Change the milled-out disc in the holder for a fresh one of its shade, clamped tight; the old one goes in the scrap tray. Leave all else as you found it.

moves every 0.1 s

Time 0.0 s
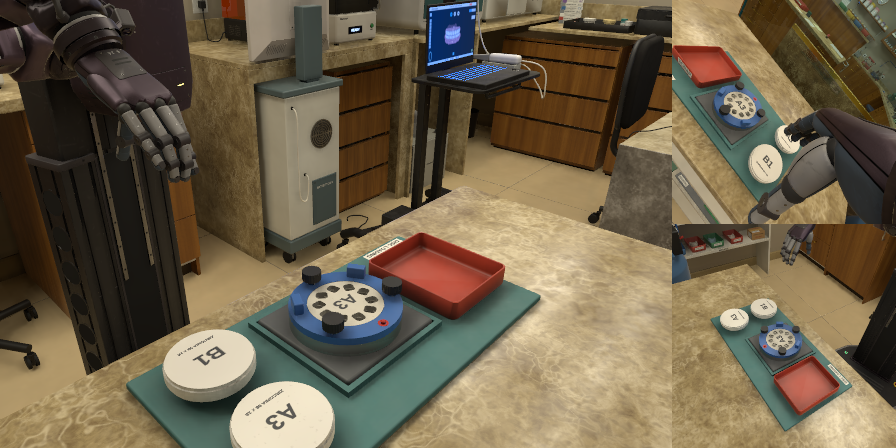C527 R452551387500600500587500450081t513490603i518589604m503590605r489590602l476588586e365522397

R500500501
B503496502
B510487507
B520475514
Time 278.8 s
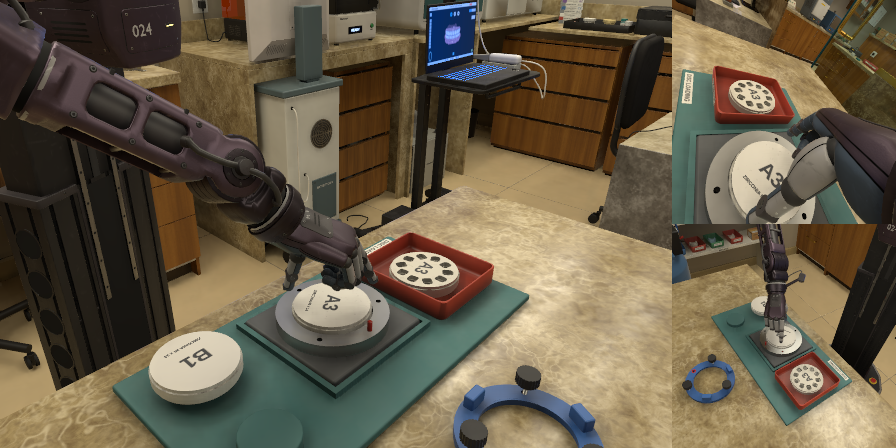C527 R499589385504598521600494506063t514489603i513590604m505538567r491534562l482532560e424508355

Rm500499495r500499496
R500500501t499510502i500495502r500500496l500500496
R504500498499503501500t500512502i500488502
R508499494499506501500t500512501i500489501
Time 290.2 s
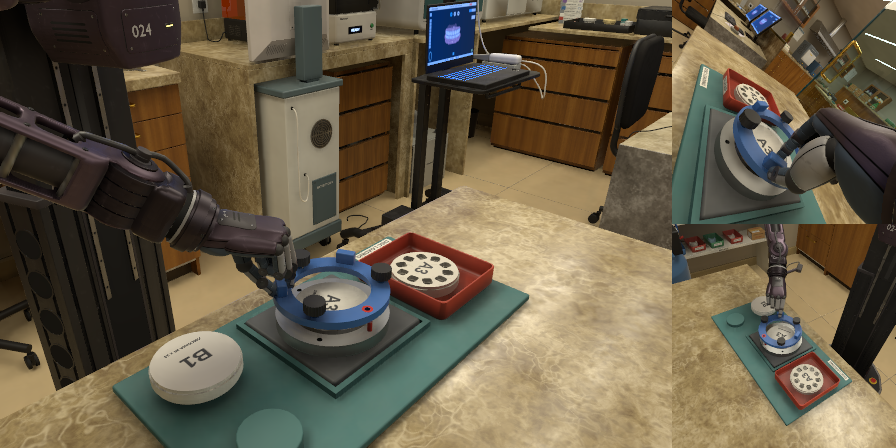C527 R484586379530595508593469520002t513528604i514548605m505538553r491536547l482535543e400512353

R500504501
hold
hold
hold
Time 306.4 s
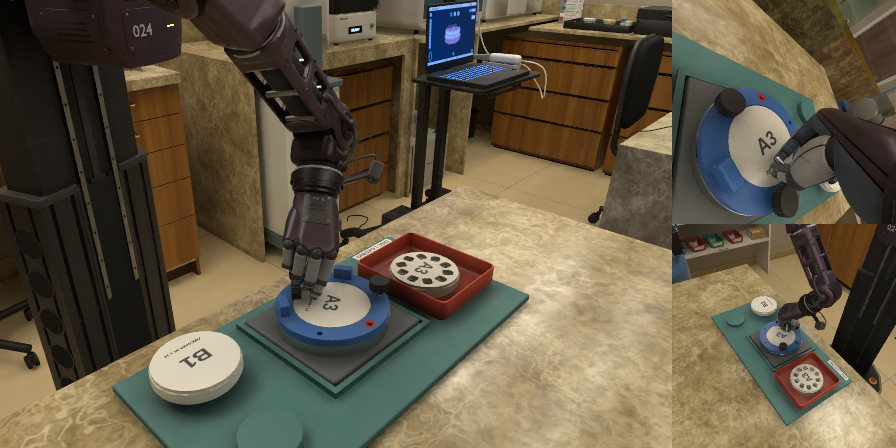C527 R494593387483598499507500400000t513533603i514545604m505537556r492535550l482534545e466500381

hold
hold
Rt500499500i500499500m500500499r500500499l500500499
Rt500498500i500502500
Rt500495500i499505500
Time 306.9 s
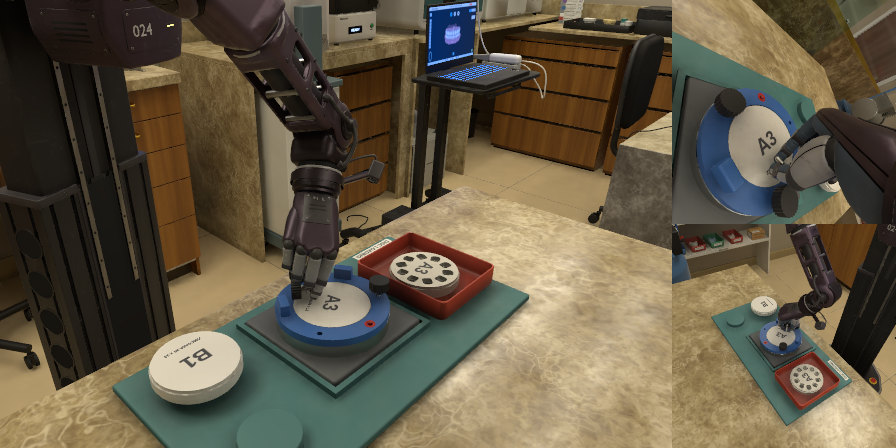C527 R494593388483598499507500400000t513532603i514545604m506537556r492535550l482534545e466500381

hold
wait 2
Rt500498500i499503500
hold
Ri500502501
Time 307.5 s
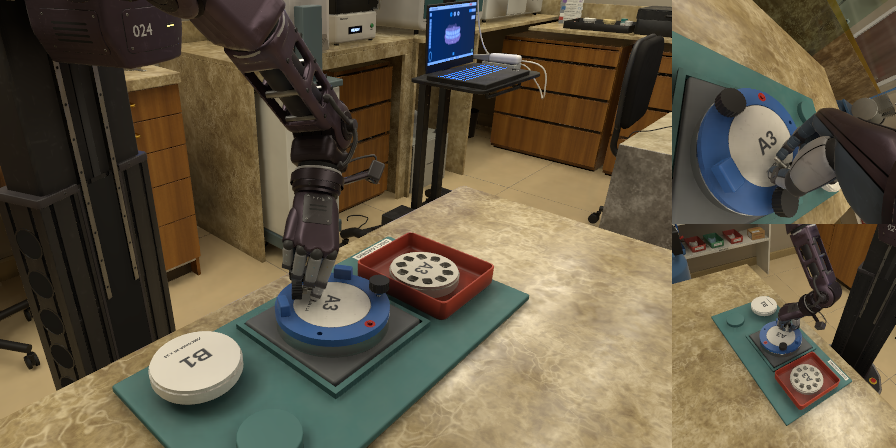C527 R494593388483598499507500400003t513528603i513551604m506537556r492535550l482534545e466500381

R500497501
R501494501i500501501
R502490501t500499501m500500502r500500502l500500501
R502487502t500498501i500501500m500500504r500499502l500500502
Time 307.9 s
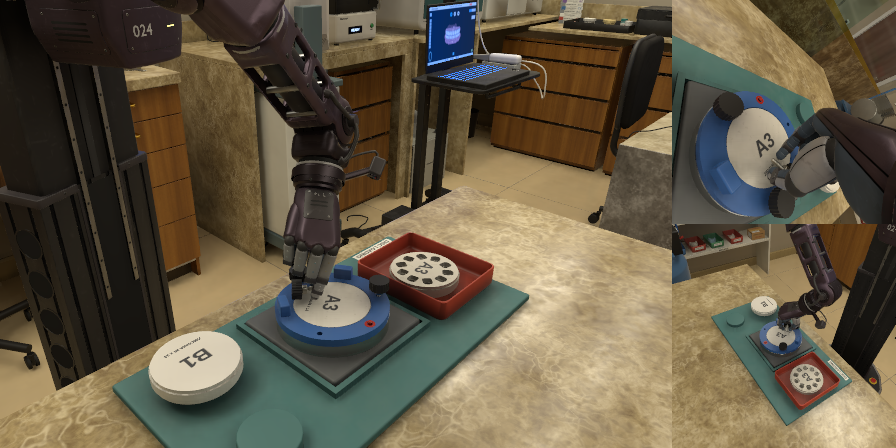C527 R494591387483598499507500400004t513527603i513552605m506537556r492535550l482534545e466499381

R502485502t500498501m500500504r500498503l500500503e500487501
R501485502i499502500m500500504r500499503e502485504
R501488501t500499500m500500502r500500503l501499503e502487504
Rt500499500m500500502e501494502
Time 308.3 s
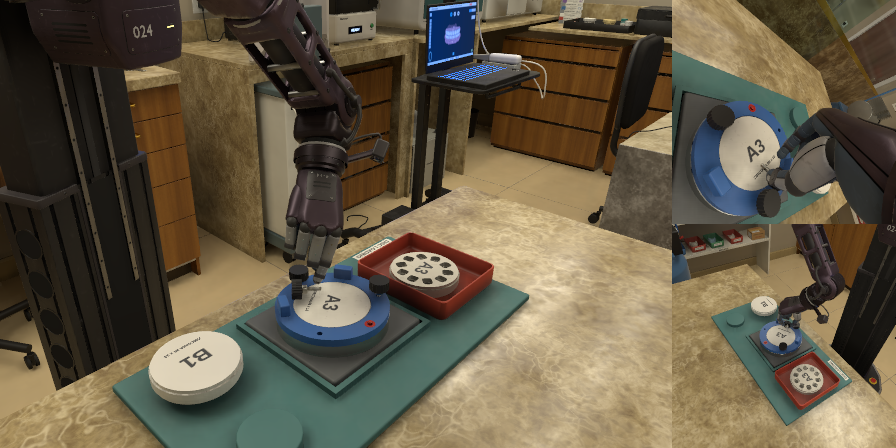C527 R495586388483598499507500400007t513525604i513554605m506536561r492534554l482533548e466493381

Rr500500502
hold
hold
R496499501500500497500t500504500i500496500
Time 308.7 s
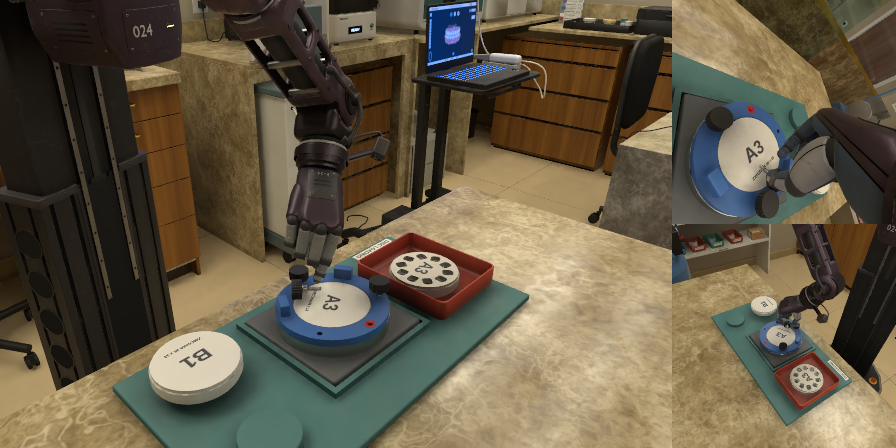C527 R495586388483599499507500400008t513525604i513554605m506536562r492533556l482533550e466493382

R493499501500500494500
R487499500501500490500t500504500i501495500
R483499500501499486500t500504500i501495500
R481499500501499484500t500504500i501495500
